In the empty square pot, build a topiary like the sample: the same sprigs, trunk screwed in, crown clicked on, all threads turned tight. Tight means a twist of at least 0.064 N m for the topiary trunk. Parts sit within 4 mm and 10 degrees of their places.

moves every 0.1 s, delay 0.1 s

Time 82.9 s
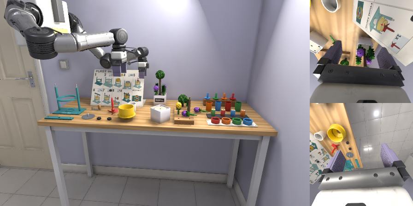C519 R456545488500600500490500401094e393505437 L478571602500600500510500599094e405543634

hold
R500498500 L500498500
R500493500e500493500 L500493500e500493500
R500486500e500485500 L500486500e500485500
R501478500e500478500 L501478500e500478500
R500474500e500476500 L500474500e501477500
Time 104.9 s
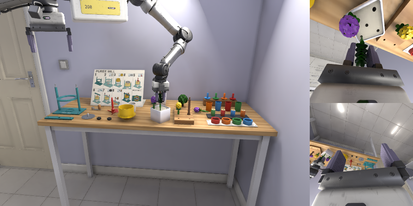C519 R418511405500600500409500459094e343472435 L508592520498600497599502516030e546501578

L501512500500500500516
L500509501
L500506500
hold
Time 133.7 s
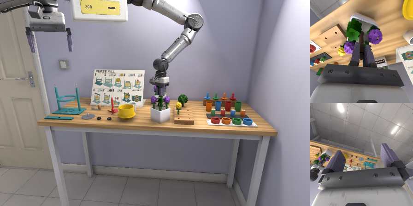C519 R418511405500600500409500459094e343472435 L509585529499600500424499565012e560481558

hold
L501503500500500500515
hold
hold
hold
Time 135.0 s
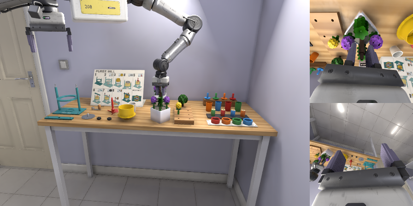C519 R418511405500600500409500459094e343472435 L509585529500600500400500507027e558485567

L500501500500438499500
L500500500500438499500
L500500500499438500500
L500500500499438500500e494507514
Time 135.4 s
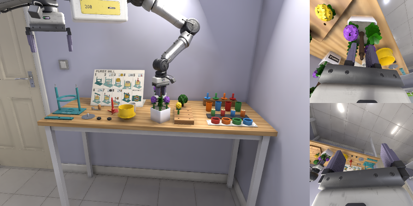C519 R418511405500600500409500459094e343472435 L509585529500600500430500428027e556488574

L500501500500438500500
L500500499500439500500
L500500500500438500500
L500500501500438500500
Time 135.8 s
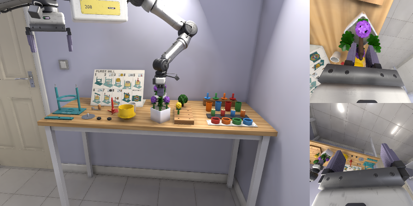C519 R418511405500600500409500459094e343472435 L509585529500600500510500401027e553491580

L499500500500438500500
L499500500500438499500
L499500500500438499500
L500500500499438500500
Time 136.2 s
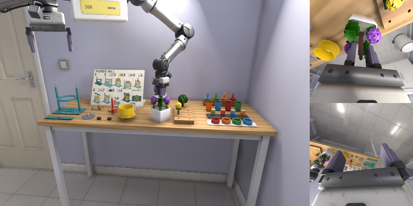C519 R418511405500600500409500459094e343472435 L509585529500600500583500444027e549495586

L500500500499438500500
L500501500500439500500e486509513
L500501499500438500500
L501500499500438500500
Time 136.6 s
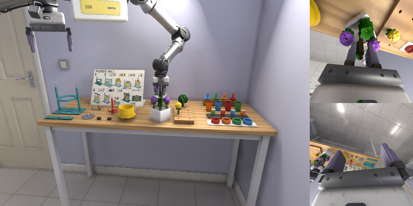C519 R418511405500600500409500459094e343472435 L509585529500600500596500527027e543499592

L499500501500442500473
L499500501500463500500
L500500500500485499500
hold
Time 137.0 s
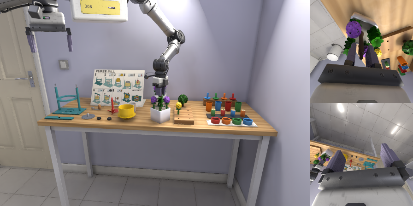C519 R418511405500600500409500459094e343472435 L509585530500600501559500581021e538503597

hold
hold
L501500500500504500500
L500501500500524500500
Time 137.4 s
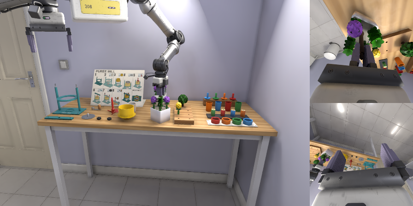C519 R418511405500600500409500459094e343472435 L509585529500600500559499581012e538503597

L500502500500547500500
L500503500500560500500
L501503500500562500500
L501503500500562500500
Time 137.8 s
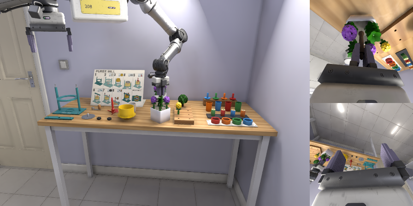C519 R419511405500600500409500459094e343472435 L509585529500600500595500530012e544499591

L501503500500563500500
L501503500500563499500
L501503500500562499500e514490482
L501503500500562499500
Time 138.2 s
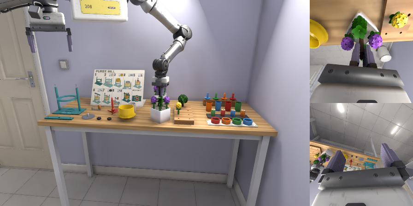C519 R418511405500600500409500459094e343472435 L509585529500600500584500446012e550494585

L501503500500562499500
L501503500500563499500
L502503500500563499500
L502503500500563499500
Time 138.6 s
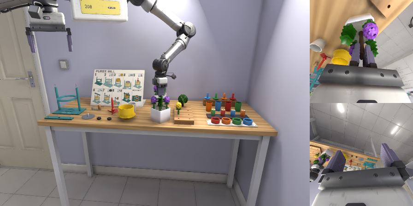C519 R418511405500600500409500459094e343472435 L509585529499600500513500401012e554491578

L502503500500563499500
L502503500500562499500
L501503500500562499500
L501503500500562499500
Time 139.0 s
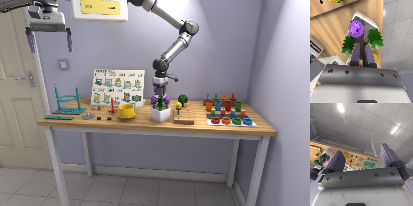C519 R418511405500600500409500459094e343472435 L509585529499600500433500426012e556487572

L501503500500563499500
L501503499500563500500
L501503499500563500500e506491476
L501503499500563500500
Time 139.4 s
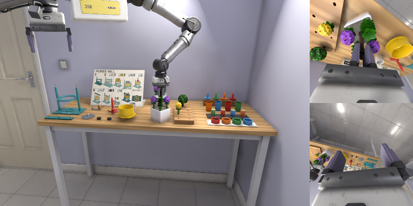C519 R419511405500600500409500459094e343472435 L509585529499600500400499505012e559484564

L501503499500559500515
L501503500500538500500
L501503500500516500500
L500501500500503500500
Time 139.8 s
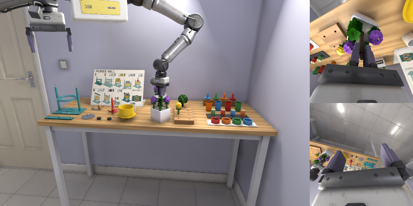C519 R418511405500600500409500459094e343472435 L509586529500600500424500565023e560481557

L500499499500496500500
L499498499500475500500
L499498501500453500500
L500499502500441500500
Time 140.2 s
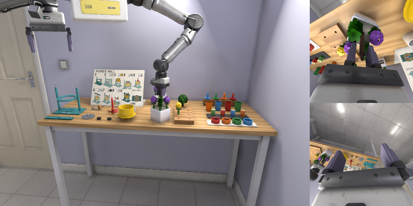C519 R419511405500600500409500459094e343472435 L509585529500600500412500548027e559483561

L500500500499439500500
L500500499499438499500
L500500500500438500500
L500500500500438500500
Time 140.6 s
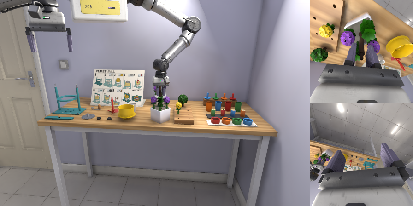C519 R418511405500600500409500459094e343472435 L509585529500600500407500464027e557486570

L500500500500438500500
L500500500500438500500
L500500500500438500500
L500501500500439499500
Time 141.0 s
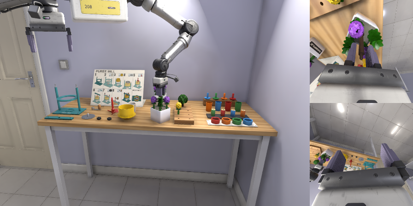C519 R418511405500600500409500459094e343472435 L509585529500600500468500405027e554490577

L499501500500438500500
L500500500499438500500e492507513
L500500500499438500500
L500500500500438500500
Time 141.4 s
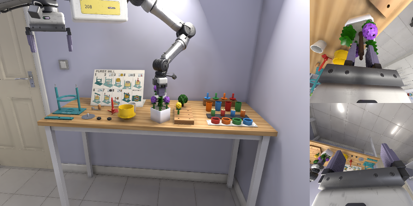C519 R418511405500600500409500459094e343472435 L509585529500600500552500414027e551493583

L499500500500438500500
L500500500500438500500
L500500500500439500500
L500500500500439500500
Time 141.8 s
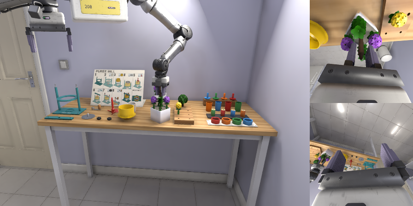C519 R418511405500600500409500459094e343472435 L509585529500600500599500485027e546497589

L500500500500438499473
L500500500500438500500e483511514
L500501500500442500500
L500500500500462500500
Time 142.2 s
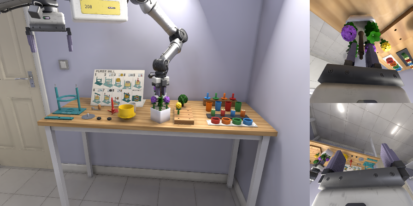C519 R418511405500600500409500459094e343472435 L509585529500600500576500565022e539502595

hold
hold
hold
hold
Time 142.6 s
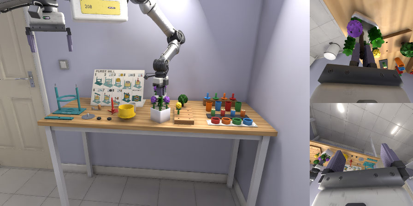C519 R419511405500600500409500459094e343472435 L509585529500600500559500581012e538503597

hold
L500501500500524500500
L500502500500548500500
L500503501500561500500
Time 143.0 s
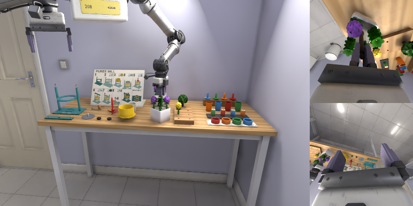C519 R419511405500600500409500459094e343472435 L509585529500600501574500567012e541501594

L500503501500562499500
L500503501500562499500
L501503501500562500500
L501503501500562500500
